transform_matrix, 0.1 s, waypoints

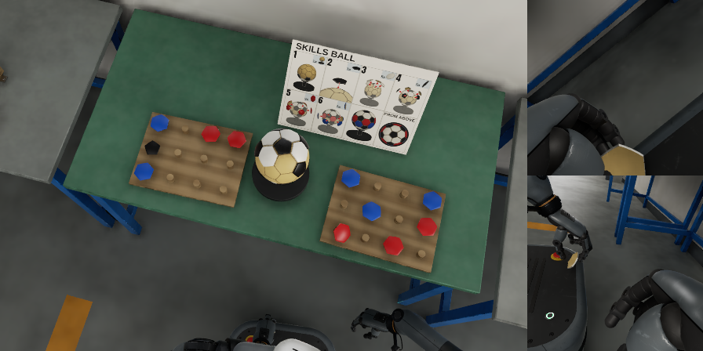R 233 -264 402, -36 21 -91, 50 86 0, 16, tips 16 24 124, 26 69 125, 6 44 75, -13 40 67. L 190 60 294, -1 1 -100, -100 4 1, 34, tips 17 -22 123, 26 -72 124, 6 -73 124, -13 -40 67. Base. Camera 103 66 2334, 32 5 -95, 14 -99 0
right matrix: -0.787 0.502 -0.360 0.233 0.456 0.865 0.209 -0.264 0.416 0.000 -0.909 0.402; gripper: 0.016; thumb: 0.016 0.024 0.124; index: 0.026 0.069 0.125; middle: 0.006 0.044 0.075; ring: -0.013 0.040 0.067
left matrix: -0.036 -0.999 -0.009 0.190 -0.999 0.036 0.008 0.060 -0.008 0.009 -1.000 0.294; gripper: 0.034; thumb: 0.017 -0.022 0.123; index: 0.026 -0.072 0.124; middle: 0.006 -0.073 0.124; ring: -0.013 -0.040 0.067
base: 0.000 0.000 0.000

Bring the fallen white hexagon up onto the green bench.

right matrix: -0.791 0.496 -0.359 0.232 0.451 0.868 0.207 -0.264 0.414 0.002 -0.910 0.402; thumb: 0.017 0.024 0.124; ring: -0.013 0.040 0.066
left matrix: -0.035 -0.999 -0.018 0.187 -0.999 0.035 0.009 0.061 -0.008 0.018 -1.000 0.290; index: 0.026 -0.073 0.124; middle: 0.006 -0.072 0.124
